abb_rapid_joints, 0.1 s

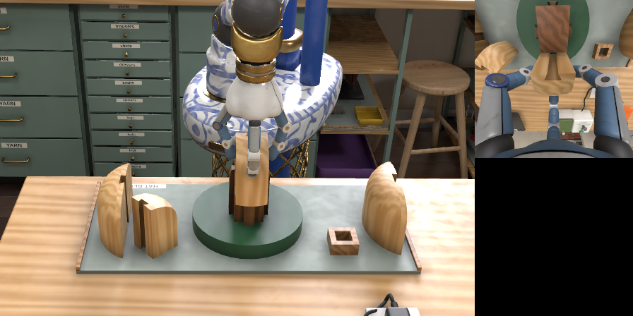R joints -44 50 -49 48 36 95 -73, 582 249 194, -3 -1 -100, 12 99 -1, 52, tips 0 -37 146, 31 17 146, -26 15 146. Torso joints 521. Camera 1491 591 794, -79 -32 -53, -39 92 3
MoveAbsJ [-44.2,50.5,-49.1,47.5,35.7,94.9,-73.0], vmax, fine, tool0;
g_MoveTo 52.4;
Set_thumb [0.0,-36.9,146.3];
Set_index [31.1,17.0,146.2];
Set_middle [-26.2,15.0,145.9];
Set_torso [521.3];

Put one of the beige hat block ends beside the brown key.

MoveAbsJ [-45.7,50.4,-48.7,52.4,35.3,90.8,-74.1], vmax, fine, tool0;
g_MoveTo 37.3;
Set_thumb [1.0,-21.8,142.3];
Set_index [13.9,3.5,139.2];
Set_middle [-15.1,8.2,141.9];
